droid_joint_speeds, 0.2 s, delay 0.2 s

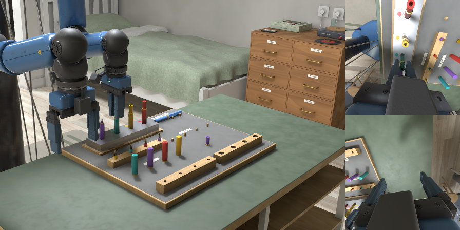R joints -5 30 78 -1 -108 4, 611 -186 1015, 0 0 -100, 0 -100 0, 94. L joints -14 -6 112 0 -106 99, 389 131 939, -1 0 -100, 100 -7 -1, 19. Torso joints 811. Base. Camera 1453 -784 1474, -63 69 -36, 73 68 3

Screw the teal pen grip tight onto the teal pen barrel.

[0.00, 0.00, -0.01, 0.00, 0.00, 0.00, 0.00, -0.01, 0.01, -0.01, 0.00, 0.00, -1.06, 0.92, 0.000, 0.000, 0.000, 0.00]
